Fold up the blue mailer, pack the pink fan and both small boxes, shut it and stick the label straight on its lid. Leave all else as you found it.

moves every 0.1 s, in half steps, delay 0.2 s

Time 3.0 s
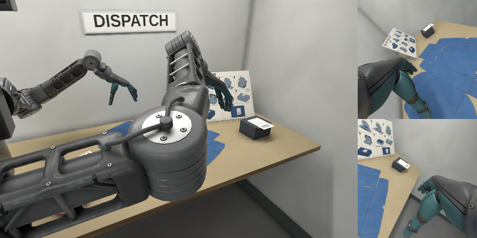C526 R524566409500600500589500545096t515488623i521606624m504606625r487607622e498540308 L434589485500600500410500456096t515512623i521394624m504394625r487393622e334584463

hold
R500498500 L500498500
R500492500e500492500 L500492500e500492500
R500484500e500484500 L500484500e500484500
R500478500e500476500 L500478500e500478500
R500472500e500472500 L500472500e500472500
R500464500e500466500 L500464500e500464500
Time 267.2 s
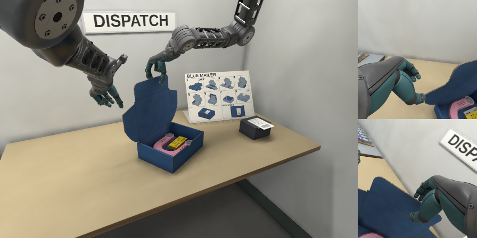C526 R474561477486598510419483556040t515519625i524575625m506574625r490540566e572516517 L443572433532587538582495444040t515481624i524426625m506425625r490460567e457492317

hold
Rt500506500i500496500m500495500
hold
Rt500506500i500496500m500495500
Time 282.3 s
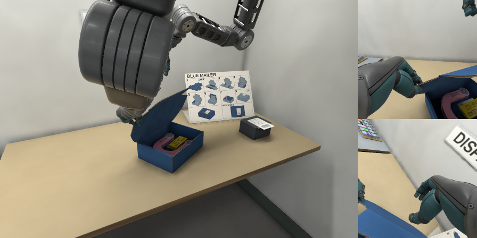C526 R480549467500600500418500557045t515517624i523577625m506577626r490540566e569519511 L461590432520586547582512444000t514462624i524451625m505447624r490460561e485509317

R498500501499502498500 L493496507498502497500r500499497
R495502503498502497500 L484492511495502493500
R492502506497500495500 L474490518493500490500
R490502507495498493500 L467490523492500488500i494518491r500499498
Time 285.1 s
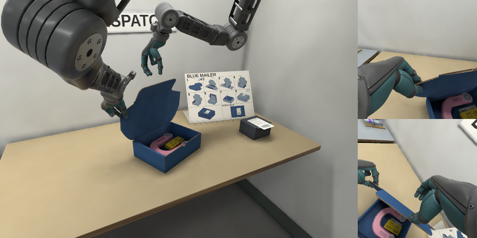C526 R474551471517598488420521556045t515517624i523577625m506577626r490540566e562519510 L448587441534587537582492444000t515461623i523450626m507447625r490457556e459504328

Li495516493m499516491
L503502501
Li495517492m499515491
Li495518491
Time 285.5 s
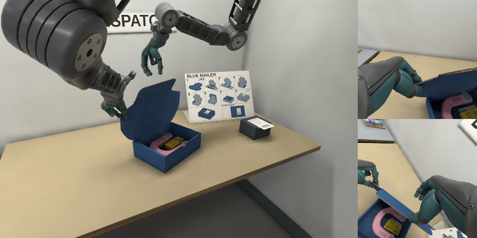C526 R474551471517598488420521556045t515517624i523577625m506577626r490540566e562519510 L448587441534587537582492444000t514461623i523450626m505447625r490457556e459504328

hold
Li495518492m497516490
Li494516493
R503504498501502502500
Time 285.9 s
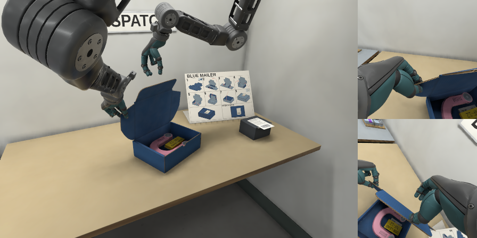C526 R474551471517598488420521556045t515517624i523577625m506577626r490540566e562519510 L448587441534587537582492444000t515461624i525450626m508447624r490457556e459504328

R516520489503506505500
R529538478506508508500
R534546475507510510500
R534544475508510509500e531508489
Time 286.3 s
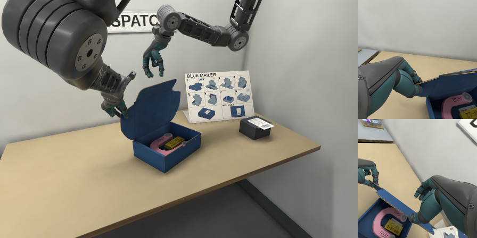C526 R478556467513599490421516560045t515517624i523577625m506577626r490540566e566521509 L448587441534587537582492444000t515461624i524451625m507447624r490457556e459504328

R532536476511506512500
R530528477514502517500 L501500502
R530528477517500522500
R529532478520500525500
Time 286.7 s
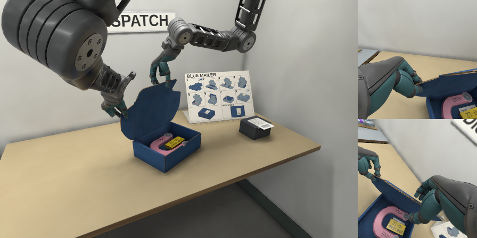C526 R484563463503600497423504564045t515517624i523577625m506577626r490540566e573522506 L448587441534587537582492444000t515461624i524451625m507447624r490457556e459504328

R525536480520500525500m500499500
R522540483521500524500
R519544485521500524500
R515548487520500525500i501499500e505504487 Lt508465481i496513494
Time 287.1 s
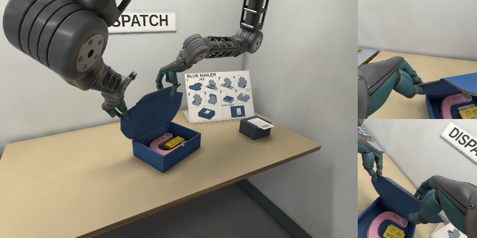C526 R488570460484598513425480562046t515517624i523577625m506578626r490540566e579523503 L448587442534587537582492444000t514462624i524452625m507447625r490457556e459505328

R510550493519498524500
R506548498515498519500m500498500 Li497514493m497519489
R504534499508500509500m500498500 Li499518491
hold
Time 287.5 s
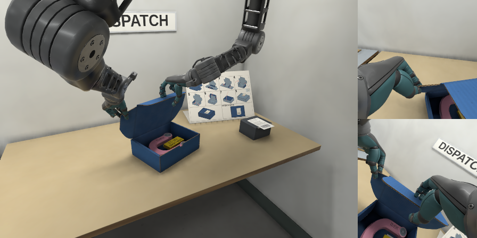C526 R490579458466590527430456557046t515517624i524577625m507578625r490540566e580524500 L448587442534586537582492444000t511462624i520452625m507446625r490457556e460505328

Rm499497501 Lt511464481i497513494
Li497510495
R498508504i499499501m499496501
R495506506498504497500i499500500 L497498499500502500500t511464480i496508496m497520488
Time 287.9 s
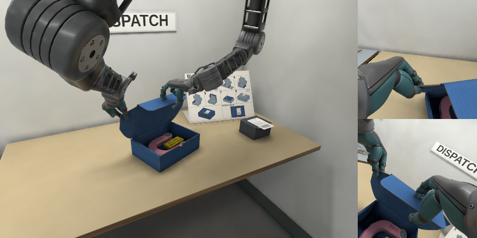C526 R490579458465589528431455556045t515517624i524577625m506578625r490540566e580524500 L448587442534586537582492444000t512462624i524454624m508446625r490457556e460505328

R493504507497508495500 L496498501501504502500i496510495
R490504510498510497500m500496500 L494496502501506502500
R489506512502510499500m500496500 L492496503501506502500t512464480i497513494m498519488
R487512513505506504500 L491498504499508503500i498517492m498519489
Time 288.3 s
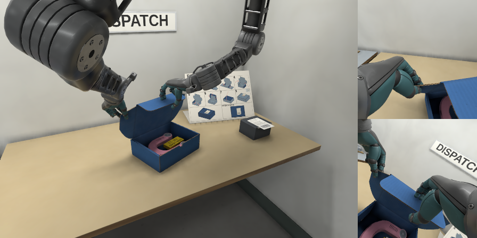C526 R488579458467590528433456560045t515517624i523577625m506577625r490540566e579525498 L448587442534586538581494441000t511461623i520451625m506446625r490457556e459504328

R487518513508502509500 L492498503501508504500i498516492
R489520515510502510500 L495496506502508503500i496511495
R490522514508502509500 L496496505502506503500
R490522514510500508500m500501501 L495498506502506503500t511464480i496513494
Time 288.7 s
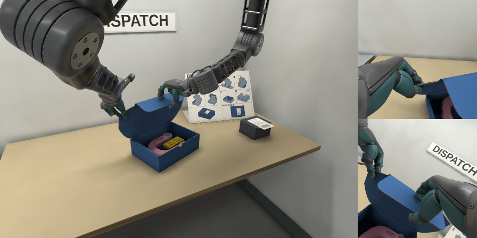C526 R486580461461585536438447558043t515517625i523577625m506574624r490540566e577526496 L446587443533587537577498436000t513461624i523451625m507447625r490457556e457504330

R490522514508500509500 L495498503502508503500i497515493
R493520512507502507500m500501501 L498498504
R495516511505502504500 L498498504501504502500i495513494
Rm499501501 Li496515493
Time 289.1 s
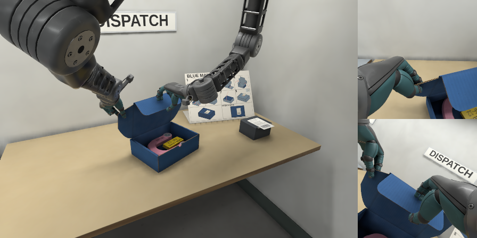C526 R484583462455579541442439554045t515517625i523578625m507577625r490540566e575526495 L445587444533587537574501433000t514461624i522450625m507448625r490457556e456503330

Li497518492
hold
Rm500499501 Lt509465480i495514494
R499508506499500498500
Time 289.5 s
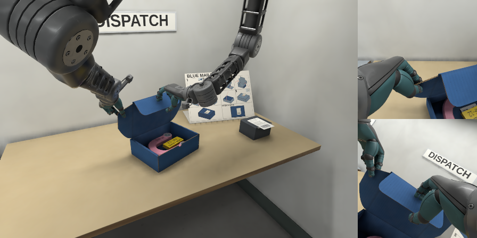C526 R484583462454578542442438553045t515517625i523577625m506578625r490540566e575526494 L445587444533587537574501432000t515461624i524451625m507448624r490457556e455503331

R497516507501500502500
R497522507505500504500 Li494510496m498516490
R496526508506502505500m501499501
R496526508503502505500m501499501
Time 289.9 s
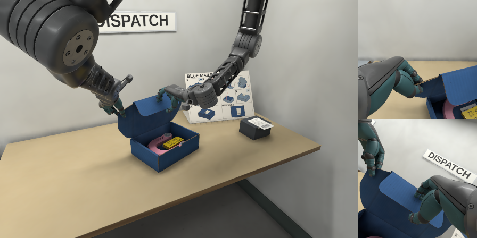C526 R484585463452576543443435551045t515517625i523577625m506577625r490540566e574527493 L445587444533587537574501433000t515461624i527451625m507448624r490457556e455503331

R496518508 Li494513494
R497508507
hold
Ri501500500 Li493512495m499515491
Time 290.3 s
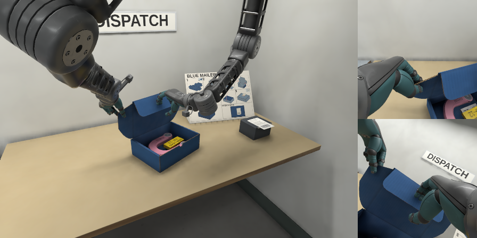C526 R483588463450574545446433550044t515517625i523577625m507576626r490540566e573527491 L445587444533587537574501433000t516461624i528451625m506448624r490457556e455503331

R501500504t500501500m500498500
R512492499494502492500t500506499i500498500m500496499r500500499
R527478496487502485500t501513498i499494499m500493498r500500497e523494526 Li492513494m500514492
R548458499481502479500t501517497i499492499m499492498e541486542 L503500501
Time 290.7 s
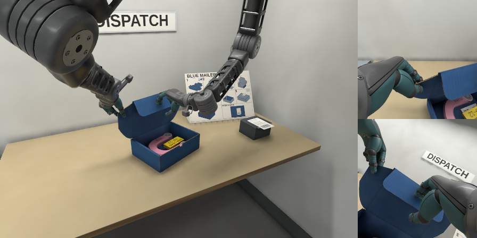C526 R484587462452576544444435552042t515518624i524577625m507574626r490540566e574527492 L445587444533587537574501433000t516461624i528450626m505448624r490457556e455503331

R563444508477502474500t499497501i500499501m500503501r500500501 Li493516493
R568438519474500476500m500506501 Li495519491m499515491
R561440536471498483500m500508501
R545450562467496491500t500496500i500501500m500503500 Li494517492
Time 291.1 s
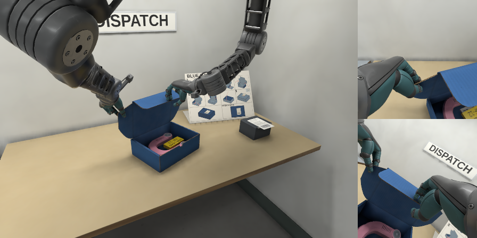C526 R497577463466589530435454561034t515523624i524573626m506573625r490540565e586522503 L445587444533587537574501432000t516461623i524449626m506448625r490457556e455503330

R531460581464494498500m500499500e556418602
R522466589462494502500m500499500e551400603 Li493515493m498516490
R521468590462494504500m500499500e550386594
R521470590463494503500e548376581 Li492513494
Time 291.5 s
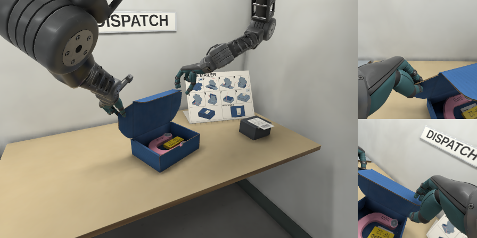C526 R505568478468595504431474568039t515520624i524574626m506575625r490540566e599505524 L445587444533587537574501433000t517461624i528451625m507448624r490457556e455503330

R522472592463494503500e545368566 Lm499515491
R520476593462494504500
R515488589467496505500 Li494518492m499514492
R499526573482496510500
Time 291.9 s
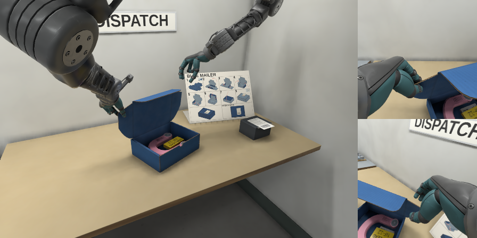C526 R510561496466591476428492569039t515520624i524574626m506575625r490540566e609477538 L445587444533587537574501432000t516461623i524449626m505448624r490457556e455503330

R487558552496496512500
R486562529503498512500 Lt507465481m497516490
R490546517506500508500
R495524506
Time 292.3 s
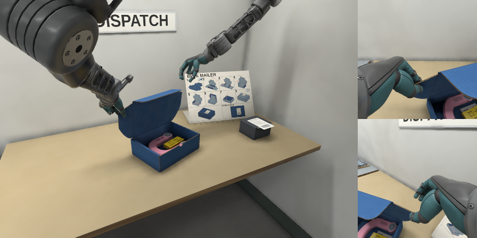C526 R508570508460586469427491568039t515520624i524574626m506575625r490540566e610476538 L445587444533587537574501432000t516461623i524450626m508448624r490457556e455503330

Lm499515491
hold
Lm500513492
R499502498
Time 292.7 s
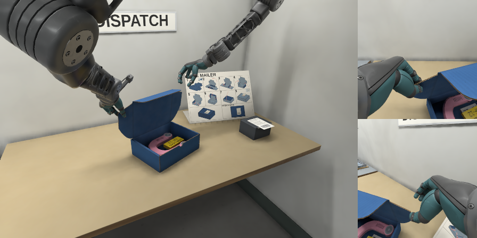C526 R507573509459586470428489568039t515520624i524574626m506575625r490540566e609479538 L445587444533587537574501432000t515461624i524450626m504448624r490457556e455503330

R493510497499500498500 Lm502511493
R485522493497500495500t500505500i500494500m500495500 Lm503510494
R478534486493502493500 Lm502511493
R476542483493502493500m500495500 Lm498515491
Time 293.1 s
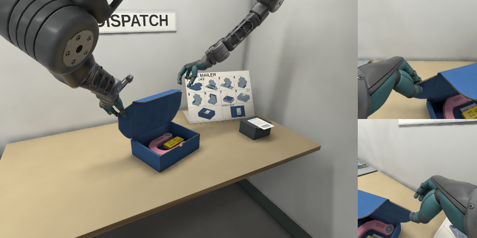C526 R505575508460586469427491568037t515521624i524573626m506573625r490540566e608481537 L445587444533587537574501433000t515461624i524450626m506448624r490457556e455503330

R476544483494500495500t500503499i500497499
R479544483498500497500t501510498i499495498m500495498r500500498e472538490 Lt507465480m496516490
R485536486t500502500i500499500m500499500r499500500
R489522491t500505499i500498500m500497499r500500498 Lm497515491
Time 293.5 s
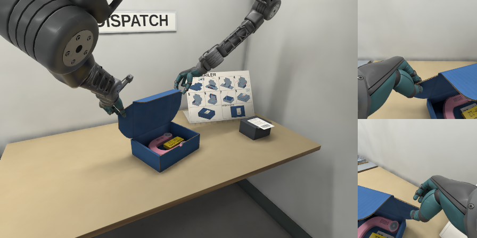C526 R501585504463586466428497569024t515527623i523566625m506568625r490540565e602490535 L445587444533587537574501433000t516461624i524450626m507448624r490457556e455503330

R498510497t499495501i501503501m500502501r500500501
R500504500
hold
Rr500500501
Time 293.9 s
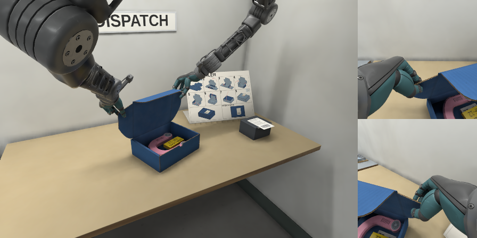C526 R499588503463587466428496569025t515527624i524567625m506568625r490540565e600493534 L445587444533587537574501432000t515461624i524450626m507448624r490457556e455503330

Rt500504500i500495500m500495500
hold
Ri500494500m500495500
Rt500503500i500494500m500495500
Rt500503500i500494500m500495500
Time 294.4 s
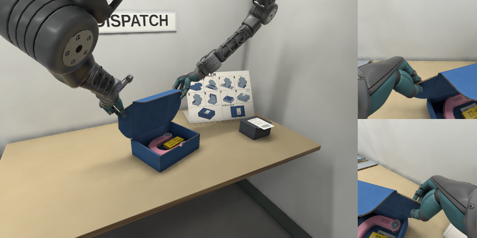C526 R499588503463587466428496569019t515529624i524563625m506564625r490540566e600493534 L445587444533587537574501432000t515461624i524450626m507448624r490457556e455503330

Ri500494500m500495500
Rt500503501i500494500m500495500
Rt500503501i500494500m500495500 Lt507465480i495516492m498514492
Rt500504500i499495500m500495500
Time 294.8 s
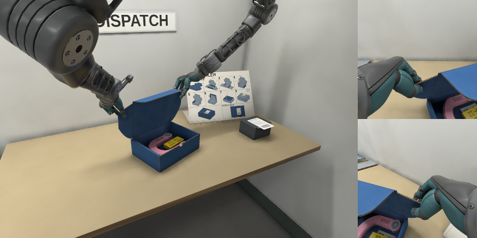C526 R499588503463587466428496569009t515532624i524555626m506557625r490540566e600493534 L445587444533587537574501432000t515461624i524450626m507448624r490457556e455503330

Rt500506500m500495500
Rt500506500 Li495517492m500513493
Rt500502500i500496499m500499500
Rt502515494i498490496m499493496r500500498 Lm502511494
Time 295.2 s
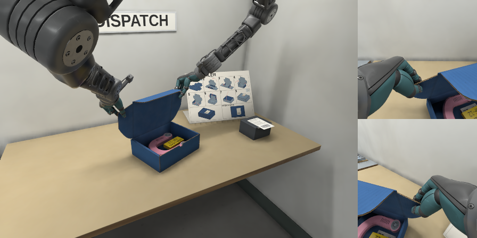C526 R499588503463587466428496569001t515536625i524552626m506552626r490540566e600493534 L445587444533587537574501432000t515461623i523449626m505448624r490457556e455503330

Rt503528486i495483492m499486491r500500497 Li494516493m504509496
Rt505537480i494480491m498483489r500500497 L500500500499500498500t507465481m502511495
Ri493482491r500500497 Li493516493m499515492
Rr500500497 Li492514494m499514492
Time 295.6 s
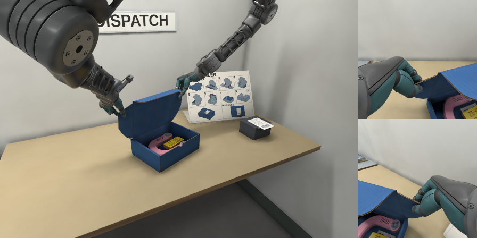C526 R499588503463587466428496569000t514537624i525549625m503550624r490540564e600493534 L445587444533587537574501433000t516461623i527450626m506447625r490457556e455503331

Ri494482491r500500497
Rr500500497 Li493515493
Lm496516490
R501500497499506498500r500501497 L502500503501496502500
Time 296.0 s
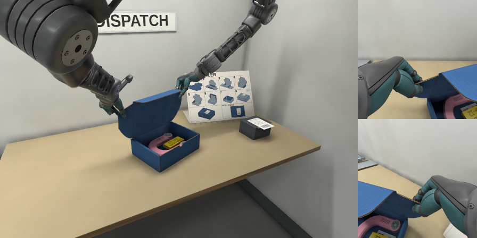C526 R499588504463587466428496569000t515538624i524549625m507551624r490540560e600493534 L445587444533587537574501433000t517461624i526450626m509448625r490457556e455503331

R501500497499512498500 L502502503504490502500m497515491
R504500495498522501500 L507502500504480502500i492514494m499513493
R503498493499530503500r500501499 L508502497503472501500
R504500492501534502500 L509502496502466499500e575538492
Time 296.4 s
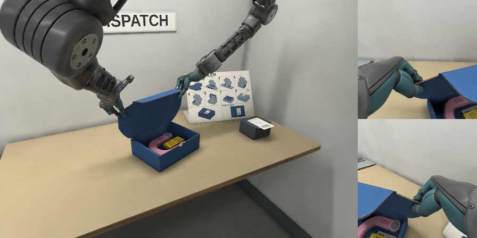C526 R499588503462587468432497574000t514538624i524549625m507551624r490541557e601494532 L445587445530587540577503437000t515461624i527451625m505448625r490457556e461507329

R502500492499534503500 L508502497503464501500e578538497
R503500491499534503500t507536481r500501499 L509502496503466501500e584538503
R505500489499534503500 L511502495503466501500e588534508
R504500488499536503500 L514504495503464501500e588530512
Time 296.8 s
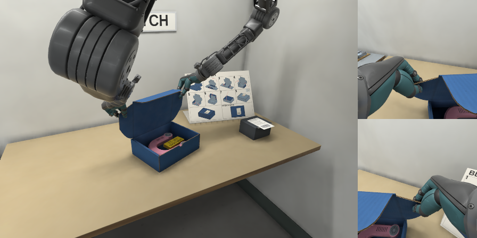C526 R500588503453586479453496588000t513539624i524548625m507552625r490542556e601500527 L446587444519586548590504457000t514461623i526452625m504446625r490457556e477514328

R503502486499536503500t508535481i494484492m497481489 L515504494503464501500m501516491
R503502483499534503500 L517504493502466499500
R504502481499534503500t509534481m497479487e490536464 L518504495502466499500
R502502479501536504500e486536461 L518506495503464501500
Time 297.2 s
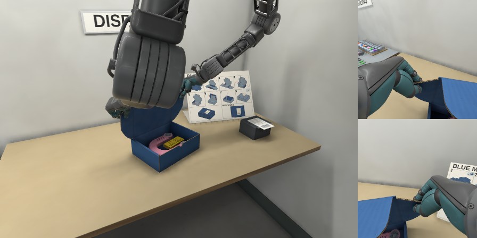C526 R502588501448585493480496598000t512539623i524547625m507554626r490543555e601507520 L448587443505585553599504485000t512461623i526453625m502445626r490457556e495520331

R503502476501534504500 L521506495503464501500
R502504472499534503500 L527506496502466499500t511465481i493513494
R499504467498532504500t510533482m498478486 L530506498502468499500
R496504462498524504500 L536506502502474499500i493515493e544504526
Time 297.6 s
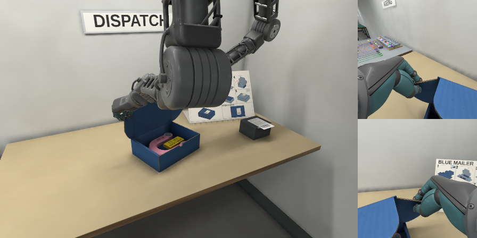C526 R503589498446584507506495600000t513540623i525548625m507554626r490543555e598514511 L451588442491584554599504510000t512460623i526452625m502445626r490457556e513522338

R492504460499516503500t510533482i493482491 L538506506500482500500i494518491m503517490e517504515
R485502460498510501500 L537506511500490500500e508502512
R481502462i492479489m499482489 L536506517t508467481i493522489m502514491e500502510
R479502466i493476488m499485490 L534506521t506468482i492525488m500514492e488506508
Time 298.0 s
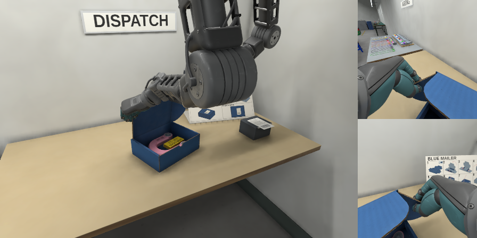C526 R503590491446583515520496598000t516539624i524552626m506550624r490543555e596520503 L457588442483583553597504525000t516459623i524446627m505448625r490457556e519523342

R476502468t504534481m499487491 L530504523499500498500i492528487m500512493e491508511
R476502473i493475488m499489493 L526504524i492526488m500509495e492506513
R478502479t500534482i493474488 L520504522t501467481m501505497e490504510
R482502481496496501500t498532483 L516504516t499467482m502503499e491504504
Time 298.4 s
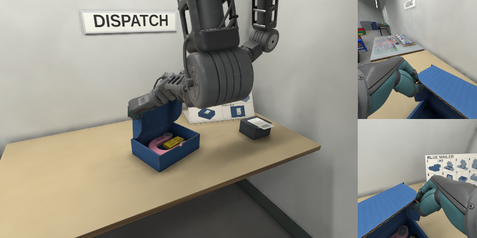C526 R500590487447583517522495597000t522539624i524556627m506547623r490543555e592522499 L461589445481583552596505527000t521460623i526443628m503454622r490457556e517524343

R486502483t497533482m498488492 Lt496468482m499505497
hold
Lt495469482m499505497
hold
